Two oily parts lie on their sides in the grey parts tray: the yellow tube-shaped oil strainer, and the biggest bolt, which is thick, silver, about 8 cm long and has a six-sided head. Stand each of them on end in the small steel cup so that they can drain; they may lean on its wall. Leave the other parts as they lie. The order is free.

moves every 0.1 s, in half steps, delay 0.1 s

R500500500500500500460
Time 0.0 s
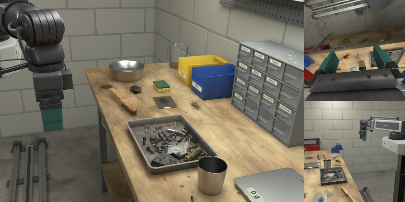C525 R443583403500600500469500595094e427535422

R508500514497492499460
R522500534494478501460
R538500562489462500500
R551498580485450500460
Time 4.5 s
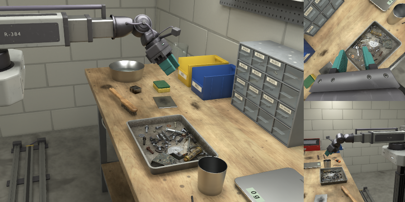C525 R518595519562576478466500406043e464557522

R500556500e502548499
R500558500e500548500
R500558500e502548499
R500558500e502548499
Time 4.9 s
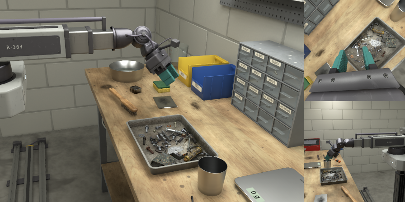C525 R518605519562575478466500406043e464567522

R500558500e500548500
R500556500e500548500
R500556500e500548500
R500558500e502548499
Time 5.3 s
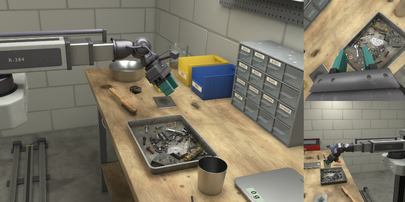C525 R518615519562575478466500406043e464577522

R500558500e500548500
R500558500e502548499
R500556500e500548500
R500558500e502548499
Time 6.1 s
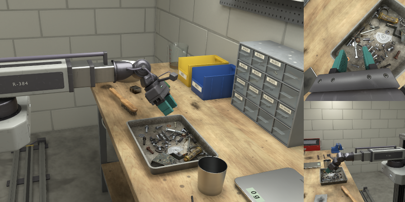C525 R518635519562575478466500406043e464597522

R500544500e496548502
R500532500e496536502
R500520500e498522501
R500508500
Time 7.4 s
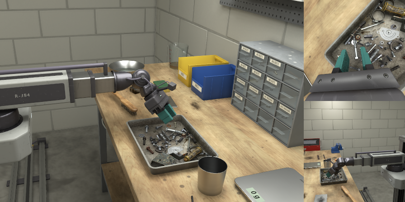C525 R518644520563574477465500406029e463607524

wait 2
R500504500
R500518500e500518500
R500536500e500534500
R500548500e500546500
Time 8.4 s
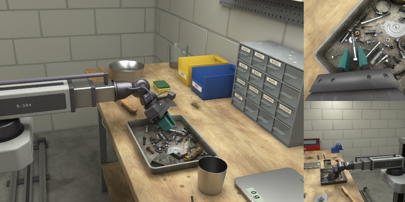C525 R518653520563574477465500406022e463617524

hold
hold
R500500500500500500497
R500500500500500500496
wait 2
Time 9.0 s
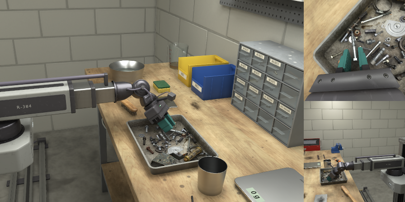C525 R518654520563574477465500406022e463617524

hold
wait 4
R500494500
R500484500e500484500
R500470500e500470500
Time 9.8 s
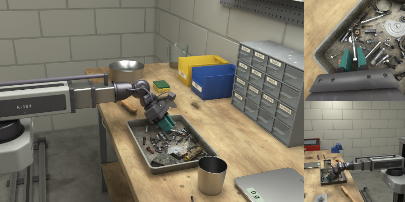C525 R518653520563574477465500406019e463617524

R500458500e498460501
R500446500e496454502
R500438500e495450502
R498438501e495452502
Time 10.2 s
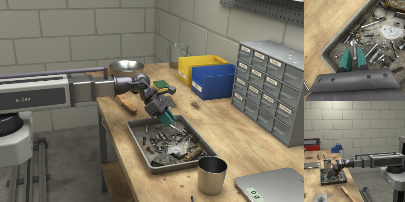C525 R518646520563574477465500406019e463610524

R500440500501500502497e496452502
R500442500502500504496e500452500
R500502500500500500500e505488498
Re500522500
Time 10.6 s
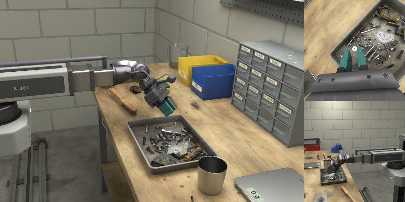C525 R518635520564573476465500406017e463600524

R500526500499500498497
hold
R500498500500500500497
hold
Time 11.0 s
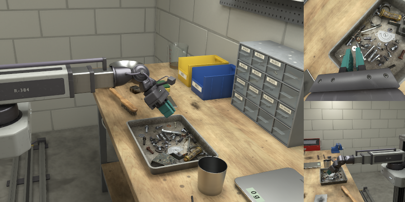C525 R517638520564573476465500406007e462603524

R500500500500500500538
R493502494501490502500
R485504487502476504500
R478504481500466504500
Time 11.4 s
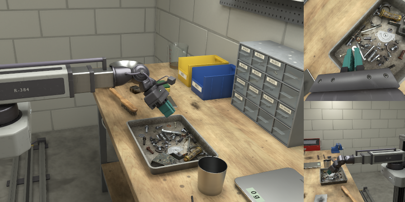C525 R517638520564573478467500406006e462603523

R478502479501462502500
R485500485500472500500
R492500493500486500500
hold
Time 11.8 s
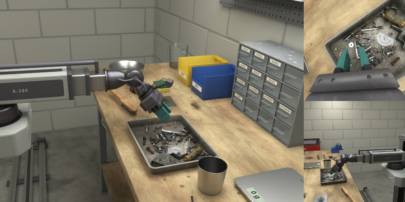C525 R513639516567574492489500401032e457603514

hold
hold
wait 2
R501494502491498495478
R501486502481496491500
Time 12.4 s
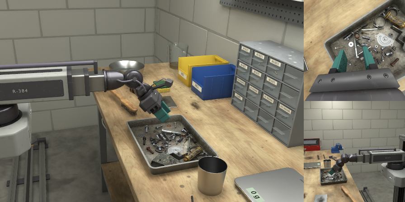C525 R513639516566574494491500400044e456603513

R501480502473496488500
R501478502475496487500
R501486502483498492500
hold
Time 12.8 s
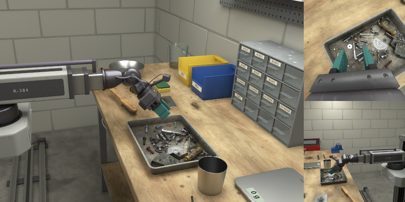C525 R513636517572568485493486401038e454603517

hold
hold
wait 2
R500504500
R500516500e500518500
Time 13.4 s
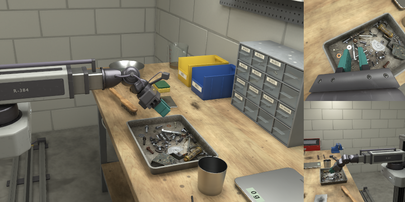C525 R513635517573566483493483402022e454603518

R500534500e500532500
R500550500e502544499
R500560500e504550498
R500560500e504550498
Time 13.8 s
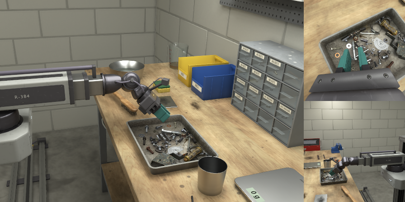C525 R513642517572567483493483402022e454608518

R500554500e500548500
R500544500e496548500
Re496530500
hold
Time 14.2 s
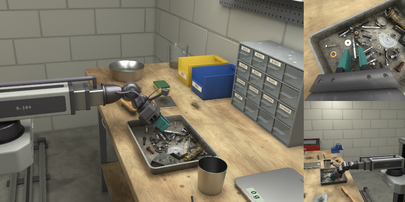C525 R513652517573567483493483402022e454618518

hold
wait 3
R500502500
R500506500
hold
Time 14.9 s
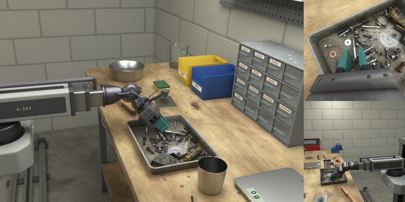C525 R513652517573566483493483402022e454619518

hold
hold
hold
R500500500500500500497
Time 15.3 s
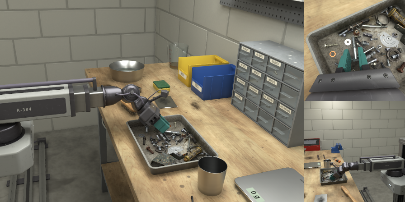C525 R513652517573566483493483402022e454620518

hold
hold
R500500500500500500497
hold
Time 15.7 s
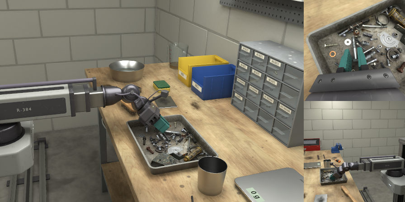C525 R513652517573566483493483402019e454620518

R500500500500500500497
hold
R500500500500500500497
hold
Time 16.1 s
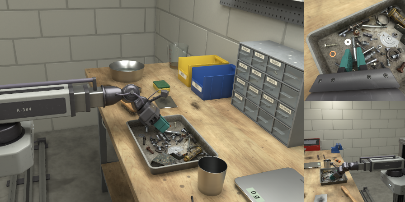C525 R513652517573566483493483402016e454620518

hold
R500498500
R500492500
R500480500e500482500
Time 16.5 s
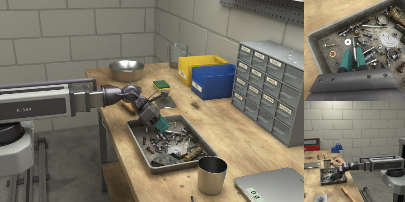C525 R513652517573566483493483402016e454620518

R500466500e500468500
R500454500e498456501
R500444500e496452500
R500436500e494450501
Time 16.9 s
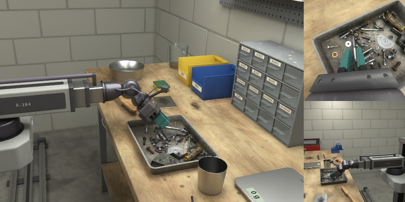C525 R513646517573566483493483402016e454614518

R500436500500500500500e494452501
R500442500e497452499
R500442500e497452499
R500444500e500452500
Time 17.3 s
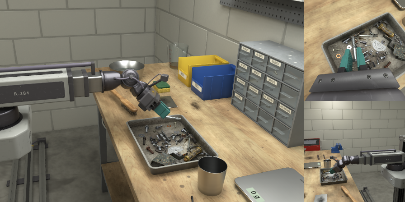C525 R513635517574565482492482402016e453604518

R500444500e500452500
R500444500e498452501
R500444500e500452500
R500444500e498452501
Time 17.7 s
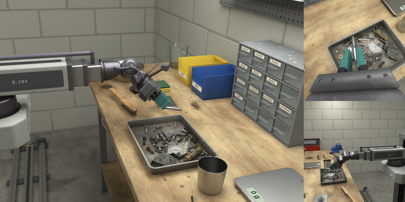C525 R513626517574565482492482402016e453594518

R500444500e500452500
R500444500e498452501
R500444500e500452500
R500446500e500452500
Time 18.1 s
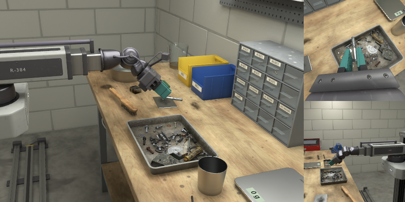C525 R513615517574565482492482402016e453584518

R500450500e502452499
R500458500e504454498
R500472500e502468499
R500488500
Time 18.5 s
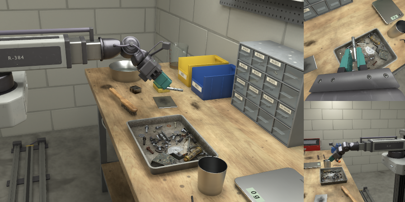C525 R513606517573566483493483402016e454574518

hold
hold
R505510482505508506497
R512518462510518513500
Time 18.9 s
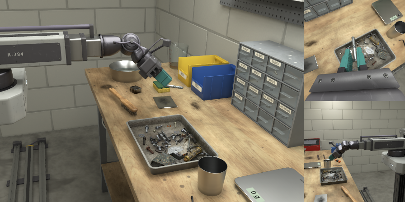C525 R513605517573566483493483402016e454573518

R520528441516528521500
R524534430518532525500
R525536423521536528500
R525536423522536530500
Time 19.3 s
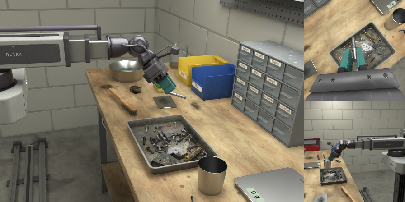C525 R517610507561576479478490403016e462572512

R523532424524536529500
R525528423524534529500
R525524423524534529500
R527522422524534529500
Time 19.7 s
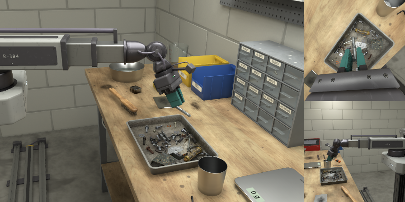C525 R522617490537591480454499411016e481572496

R526520425526534528500
R526516425526532528500
R527512424525530526500
R527508424527528525500
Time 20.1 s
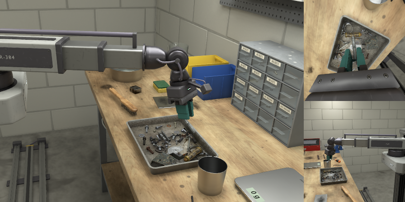C525 R527620476517598490437503422016e493572483

R526504427527528525500
R527500424528526525500
R528496426528524525500
R528492426528522525500
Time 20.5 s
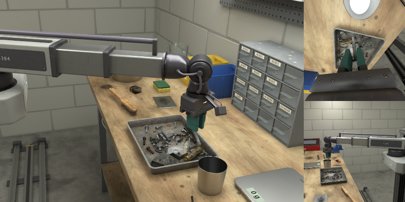C525 R533621460498600509421504438016e512572458

R528488426528520525500
R527484429528516523500
R524484437526514519500
R519484450520510515500
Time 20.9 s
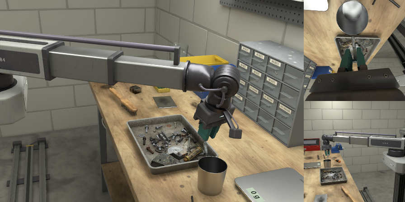C525 R538619447485595527414501449016e521572442

R511490471512506508500
hold
hold
hold
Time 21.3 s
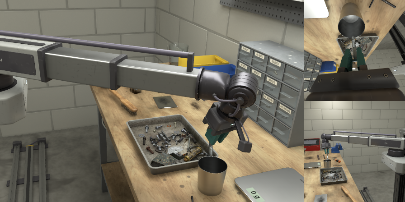C525 R541617440481591537412500453016e527572431

hold
R500504500
R500514500e502516499
R500530500e502530499
R500548500e501542502
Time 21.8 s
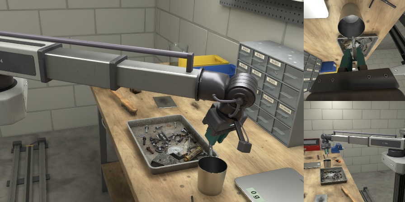C525 R541618440481591537412500453016e527573431

R500560500e500548504
R500562500501500502500e500550504
R500560500e501548502
R500558500e500548500
